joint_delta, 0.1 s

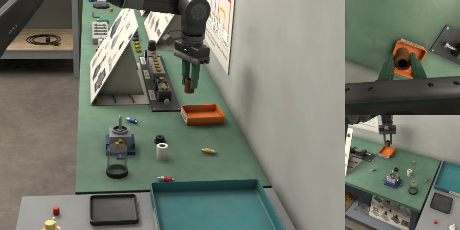R joints -8 58 41 0 82 -20, 749 30 140, -1 0 -100, -46 89 0, 28. Torso joints 466. Base. Camera 395 -1542 752, 17 90 -41, 98 -17 4

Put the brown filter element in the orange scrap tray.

R485579384501533600472 B500500500
